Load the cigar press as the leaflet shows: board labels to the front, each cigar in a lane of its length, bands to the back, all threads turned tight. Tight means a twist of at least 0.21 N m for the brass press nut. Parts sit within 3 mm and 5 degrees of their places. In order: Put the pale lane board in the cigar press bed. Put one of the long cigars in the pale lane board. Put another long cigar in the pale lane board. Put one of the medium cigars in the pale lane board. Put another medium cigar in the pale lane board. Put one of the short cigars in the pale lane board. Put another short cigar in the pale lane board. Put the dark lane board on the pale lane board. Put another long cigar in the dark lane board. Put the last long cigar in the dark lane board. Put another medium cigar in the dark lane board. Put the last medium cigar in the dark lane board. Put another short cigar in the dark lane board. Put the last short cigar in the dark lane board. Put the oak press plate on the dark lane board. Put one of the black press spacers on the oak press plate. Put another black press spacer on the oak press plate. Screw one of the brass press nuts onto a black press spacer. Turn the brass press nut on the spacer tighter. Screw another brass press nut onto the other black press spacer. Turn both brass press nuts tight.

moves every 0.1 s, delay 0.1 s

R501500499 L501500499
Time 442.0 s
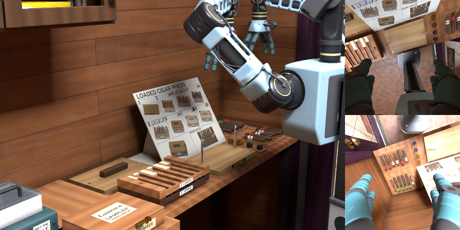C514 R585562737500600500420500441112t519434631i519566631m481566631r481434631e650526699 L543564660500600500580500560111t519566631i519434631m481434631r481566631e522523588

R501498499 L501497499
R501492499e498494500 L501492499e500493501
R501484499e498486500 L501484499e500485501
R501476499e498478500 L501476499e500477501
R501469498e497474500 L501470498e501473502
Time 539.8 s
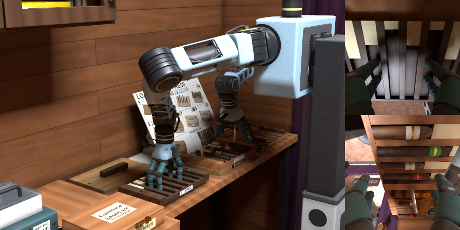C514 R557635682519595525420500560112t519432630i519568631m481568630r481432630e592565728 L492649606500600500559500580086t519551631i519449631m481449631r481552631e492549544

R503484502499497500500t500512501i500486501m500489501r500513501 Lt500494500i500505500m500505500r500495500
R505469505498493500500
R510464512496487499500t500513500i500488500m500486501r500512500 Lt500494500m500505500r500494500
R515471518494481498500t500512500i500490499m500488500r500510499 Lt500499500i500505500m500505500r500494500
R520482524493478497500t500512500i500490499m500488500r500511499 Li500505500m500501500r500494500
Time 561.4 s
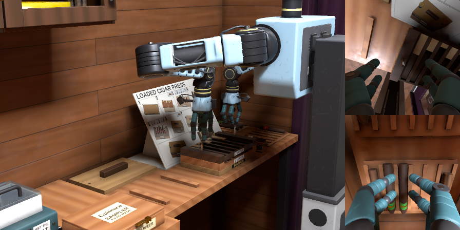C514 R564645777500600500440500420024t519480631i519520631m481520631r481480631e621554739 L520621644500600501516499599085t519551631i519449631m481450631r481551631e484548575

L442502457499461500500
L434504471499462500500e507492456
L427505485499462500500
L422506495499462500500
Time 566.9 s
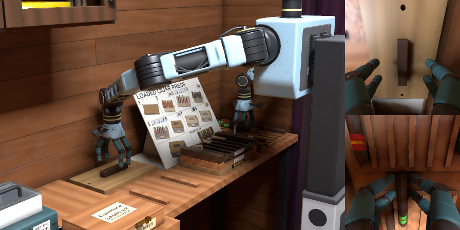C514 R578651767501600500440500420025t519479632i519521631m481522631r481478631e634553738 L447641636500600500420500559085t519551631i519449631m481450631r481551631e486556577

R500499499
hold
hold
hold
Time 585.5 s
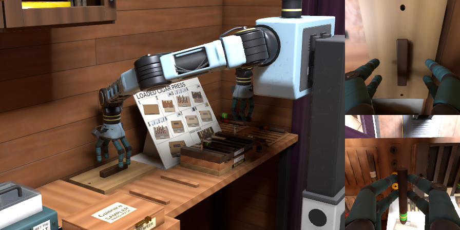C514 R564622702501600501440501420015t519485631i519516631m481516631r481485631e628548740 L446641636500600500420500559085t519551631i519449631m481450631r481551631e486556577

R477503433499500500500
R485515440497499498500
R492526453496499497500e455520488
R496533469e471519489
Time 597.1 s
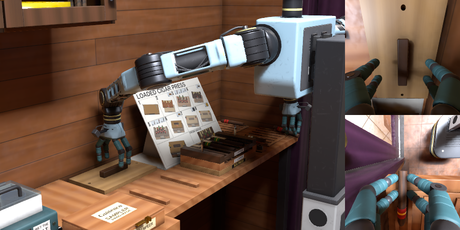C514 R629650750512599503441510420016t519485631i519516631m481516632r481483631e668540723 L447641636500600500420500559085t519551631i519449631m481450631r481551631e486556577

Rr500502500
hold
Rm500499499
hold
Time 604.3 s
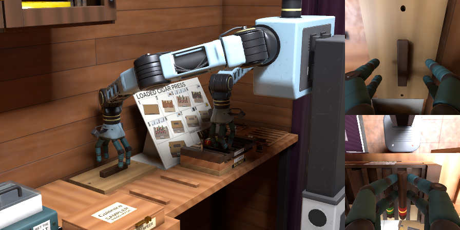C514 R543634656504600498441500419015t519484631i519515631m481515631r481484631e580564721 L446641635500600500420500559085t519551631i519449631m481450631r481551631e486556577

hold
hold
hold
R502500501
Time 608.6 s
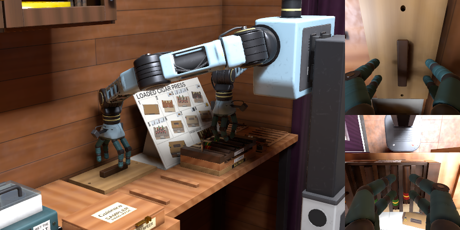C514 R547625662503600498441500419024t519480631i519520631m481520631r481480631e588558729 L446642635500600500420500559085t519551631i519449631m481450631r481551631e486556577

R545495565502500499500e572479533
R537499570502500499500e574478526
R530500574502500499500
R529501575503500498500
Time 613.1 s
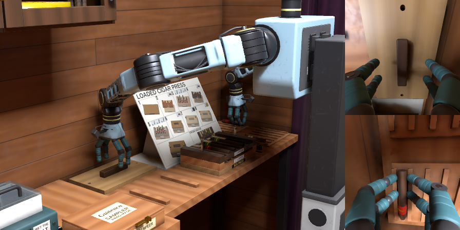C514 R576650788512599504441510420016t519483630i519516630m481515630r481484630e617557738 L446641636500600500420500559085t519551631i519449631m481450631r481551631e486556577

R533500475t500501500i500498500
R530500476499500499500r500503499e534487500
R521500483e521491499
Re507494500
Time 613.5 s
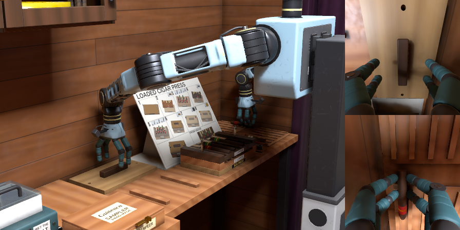C514 R586650781512599504441510420014t519484630i519514630m481515630r481485631e629553739 L447641636500600500419500559085t519551631i519449631m481450631r481551631e486556577

hold
hold
R501500498
hold
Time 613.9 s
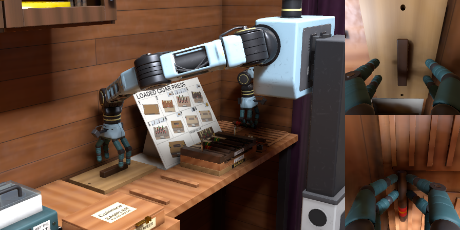C514 R587650780512599503441510420014t519484630i519514630m481515630r481484630e630552739 L447641636500600500420500559085t519551631i519449631m481450631r481551631e486556577

Rr500502500
Rt500498500i500503500m500502500r500499500
Rt500496501i500506501m500505501r500496501
Rt500495501i500507501m500506501r500495501
Rr500495500
Rr500497500
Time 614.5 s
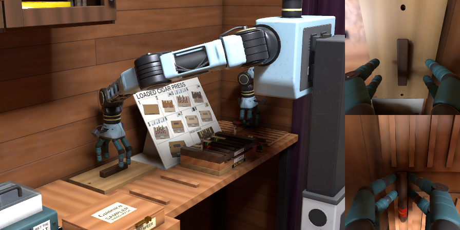C514 R587650780512599503441510420024t519480631i519520631m481520631r481480631e630552739 L447641636500600500420500559085t519551631i519449631m481450631r481551631e486556577

R501500499502499502500m500501500
R502502499504498506500
R503503498505498507500
hold
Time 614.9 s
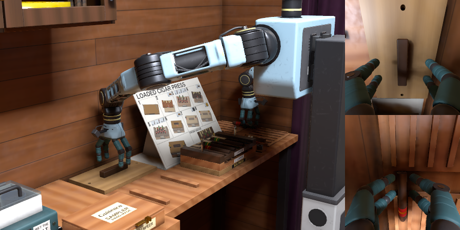C514 R587651781508599506441510420026t519479631i519521631m481521631r481479631e633552738 L446641636500600500420500559085t519551631i519449631m481450631r481551631e486556577

R502500498
hold
hold
Rt500505500i500495500m500495500r500505500
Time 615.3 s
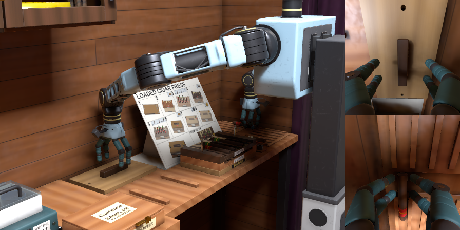C514 R588651780506600508441509419026t519479631i519521631m481521631r481479631e634551738 L447641636500600500420500559085t519551631i519449631m481450631r481551631e486556577

hold
Rt500505500i500495500m500495500r500505500
Rt500503499i500496499m500496499r500504499
Rt500506498i500491497m500492497r500508497
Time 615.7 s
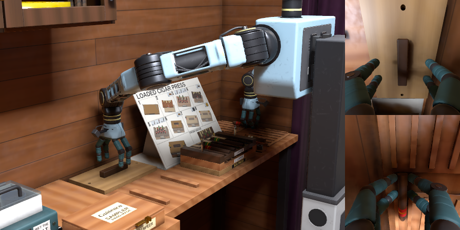C514 R588651780506600507442509419017t519484631i519517631m481517631r481483631e634551738 L447641636500600500420500559085t519551631i519449631m481450631r481551631e486556577

Rm500492497r500508497
R501497499m500492497
R503488497
R506477493
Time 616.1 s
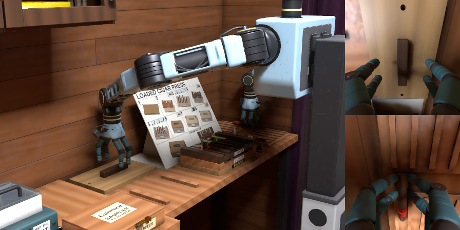C514 R588651780506600508442510419015t519485631i519516631m481516631r481484631e635551738 L447641636500600500420500559085t519551631i519449631m481450631r481551631e486556577

R515469481499500501500
R524467469497500502500
R533469457495501503500
R534472449495501504500
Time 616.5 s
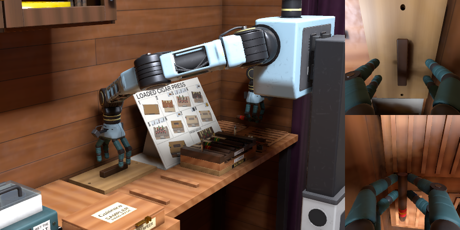C514 R594641772504600506441507419015t519485631i519516631m481516631r481484631e648545735 L447641636500600500420500559085t519551631i519449631m481450631r481551631e486556577

R527476443495501503500
R515479438495500503500
R499482436
R485484436
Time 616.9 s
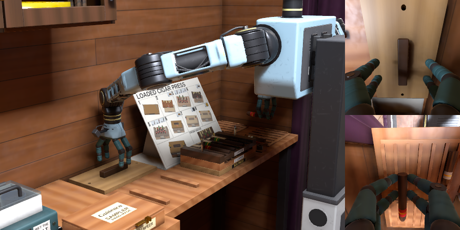C514 R601633754500600502441501419015t519485631i519516631m481516631r481484631e663541727 L447641636500600500419500559085t519551631i519449631m481450631r481551631e486556577

R476486437
R471487438
R467487440
R463487443
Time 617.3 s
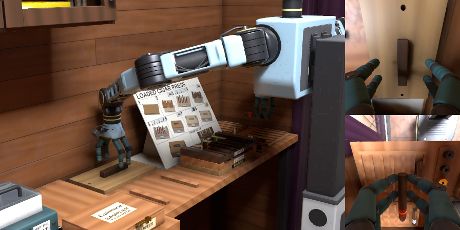C514 R592629733500600501441501419015t519485631i519516631m481516631r481484631e661541728 L447641636500600500420500559085t519551631i519449631m481450631r481551631e486556577

R457487449
R451487454e451511526
R449488456499500501500e444510525
R451488454e438509521
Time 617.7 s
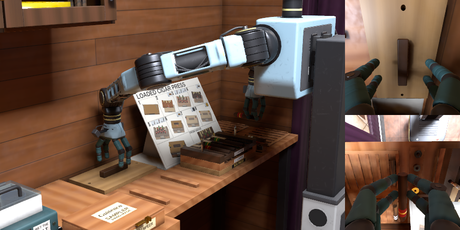C514 R577625717500600500441501420015t519485631i519516631m481516631r481484631e647545735 L447641636500600500420500559085t519551631i519449631m481450631r481551631e486556577

R456491449e438509517
R461492444e434511511
R467496440e434512506
R473499437
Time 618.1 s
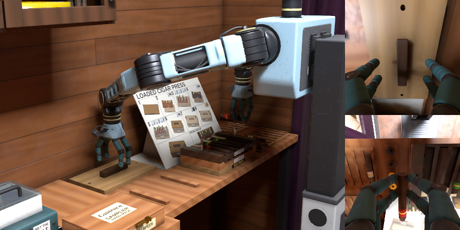C514 R563622700500600501441501420015t519485631i519516631m481516631r481484631e626548740 L446641636500600500420500559085t519551631i519449631m481450631r481551631e486556577

R481503434499500500500
R488507434
R488516440498500498500
R486524450497500498500
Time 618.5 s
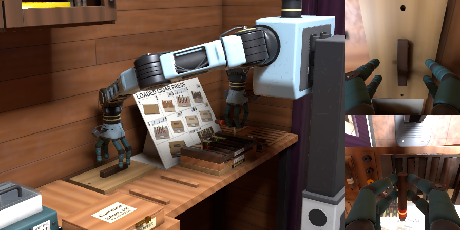C514 R558624679501600500441501420015t519485631i519516631m481516631r481484631e605555736 L446641635500600500420500559085t519551631i519449631m481450631r481551631e486556577

R487529466497500498500
R491528480
R496520491
R499511497
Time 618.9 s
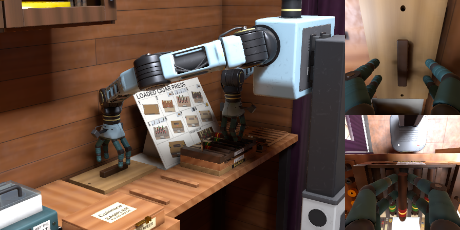C514 R554633669504600498440501420015t519485631i519516631m481516631r481484631e595561731 L446641635500600500420500559085t519551631i519449631m481450631r481551631e486556577

hold
hold
hold
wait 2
R502500501
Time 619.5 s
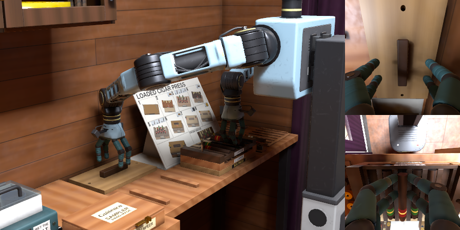C514 R554634669503600498440500420015t519485631i519516631m481516631r481484631e595562731 L446641635500600500420500559085t519551631i519449631m481450631r481551631e486556577

hold
hold
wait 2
R502503499
R503507498500499500500
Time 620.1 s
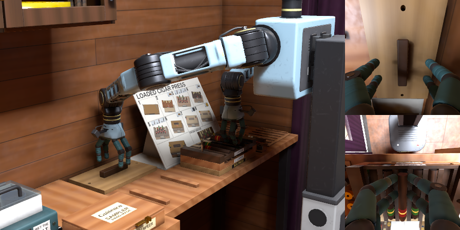C514 R554634669503600498441500420015t519485631i519516631m481516631r481484631e596562731 L446641635500600500420500559085t519551631i519449631m481450631r481551631e486556577

R503509498e498502498
R502509499e498501499
hold
R501503500
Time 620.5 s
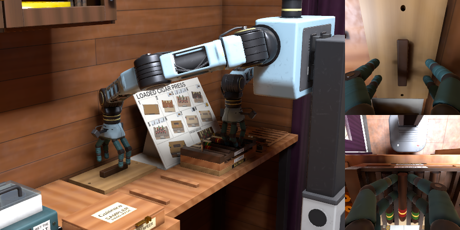C514 R554637669503600498441500419015t519485631i519516631m481516631r481484631e595563731 L446641635500600500420500559085t519551631i519449631m481450631r481551631e486556577

hold
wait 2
Rt500503499i500494498m500495499r500505499
Rt500501499i500498499m500498499r500502499
Rt500499500i500501500m500501500r500499500
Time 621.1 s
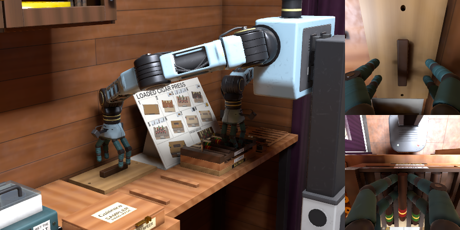C514 R554638669503600498441500419016t519484631i519516631m481516631r481484631e595563731 L446641635500600500420500559085t519551631i519449631m481450631r481551631e486556577

Rt500497500i500503500m500503500r500497500
Rt500497500i500503500m500503500r500497500
hold
Rm500502500r500499500
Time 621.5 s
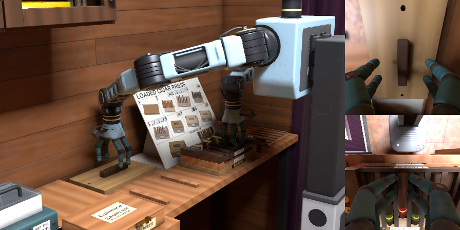C514 R554638669503600498441500419022t519481631i519519631m481519631r481481631e595563731 L446641635500600500420500559085t519551631i519449631m481450631r481551631e486556577

Ri500501500
hold
R501499500
R501497500
R501491500t500499500
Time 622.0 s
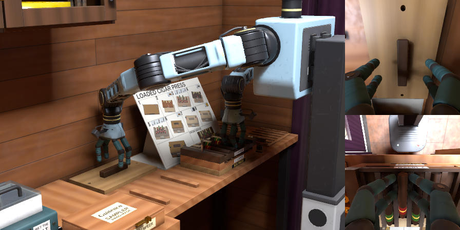C514 R554638669503600498441500419023t519481631i519520631m481520631r481481631e595563731 L446641635500600500420500559085t519551631i519449631m481450631r481551631e486556577

R501484500r500499500
R501479500
R501478499
R501484499
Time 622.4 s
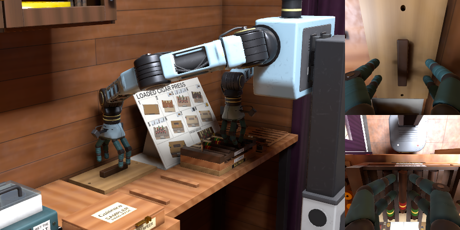C514 R554633669503600498441500419024t519480631i519520631m481520631r481480631e595560732 L446641635500600500420500559085t519551631i519449631m481450631r481551631e486556577

R501491499m500501500
hold
hold
hold
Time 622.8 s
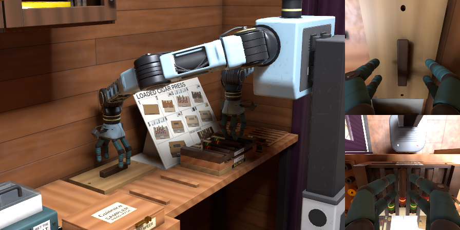C514 R554630669503600498441500419024t519480631i519520631m481521631r481480631e595560732 L446641635500600500420500559085t519551631i519449631m481450631r481551631e486556577

R506488505500506500500t500487500i500513500m500512500r500487500
R510479514500513500500t500476500i500524500m500524500r500476500
R515478532500522500500t500467500i500534500m500533500r500466500
R519485550500528500500t500470500i500531500m500531500r500469500
R522493564500533500500i500521499
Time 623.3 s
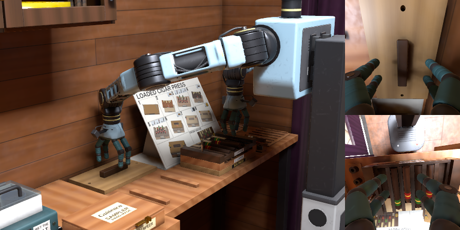C514 R557624675502600497429500429078t519452632i519546632m481546632r481454632e605556736 L446641635500600500420500559085t519551631i519449631m481450631r481551631e486556577

R525498570500535499500
R530502569500538499500e571482503
R534507564501541499500e567483497
R539515551501544499500
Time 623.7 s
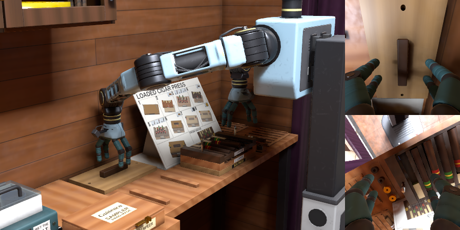C514 R565623698502600495407500463107t519438631i519561631m481561632r481439631e630550739 L447641636500600500420500559085t519551631i519449631m481450631r481551631e486556577

R540523540500545499500
R535529534500546499500
R526532535500546499500
R518533538500545498500
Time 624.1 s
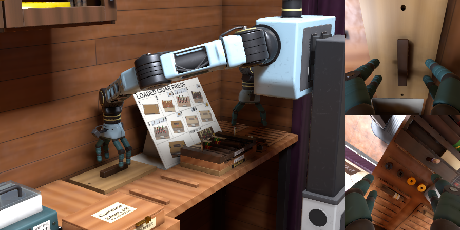C514 R576631712500600495401501514107t519438631i519561631m481561631r481439631e645548736 L447641635500600500420500559085t519551631i519449631m481450631r481551631e486556577

R512534540500542499500
R509531534500531499500
R508526525500519500500
R507517513500509500500
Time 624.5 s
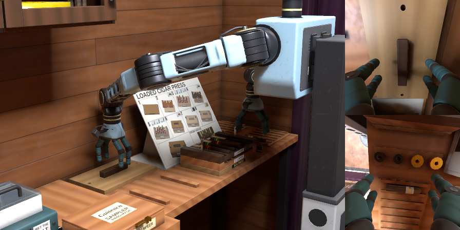C514 R580642724499600494417503556107t519438631i519561631m481561631r481439631e647549735 L446641636500600500420500559085t519551631i519449631m481450631r481551631e486556577

hold
hold
hold
hold
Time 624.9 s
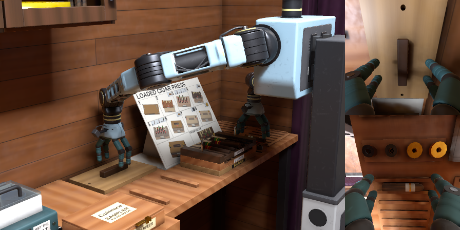C514 R581645727499600494420503560107t519438631i519561631m481561631r481439631e647550735 L447641636500600500420500559085t519551631i519449631m481450631r481551631e486556577

hold
hold
R499499499
hold
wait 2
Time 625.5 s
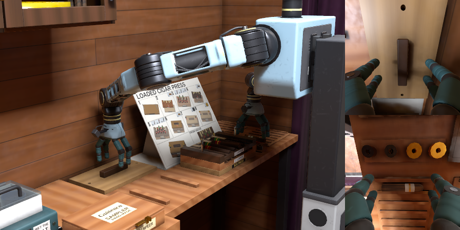C514 R581645727499600494420503560107t519438631i519561631m481561631r481439631e646550735 L447641636500600500420500559085t519551631i519449631m481450631r481551631e486556577

hold
R501506499
R501512499
R501516498
R501515498
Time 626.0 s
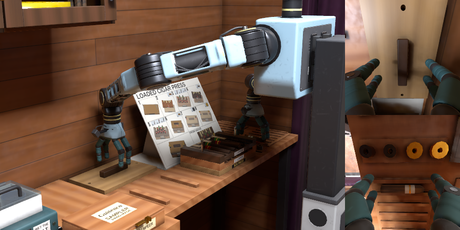C514 R581648727499600494420503560107t519438631i519561631m481561631r481439631e645551735 L447641636500600500420500559085t519551631i519449631m481450631r481551631e486556577

R501510499
hold
hold
hold
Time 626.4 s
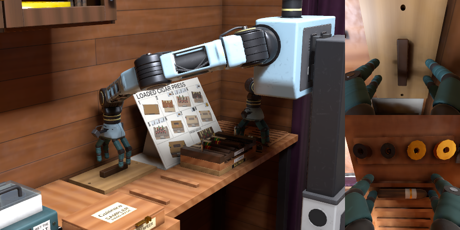C514 R581651727499600494420503560107t519438631i519561631m481561631r481439631e644552735 L447641636500600500420500559085t519551631i519449631m481450631r481551631e486556577

Rt500505500i500495500m500496500r500504500
hold
Rt500505500i500495500r500504500
Rt500504500i500496500m500496500r500504500
Rt500501500i500498500m500498500r500502500
Rt500504501i500493502m500493502r500507502
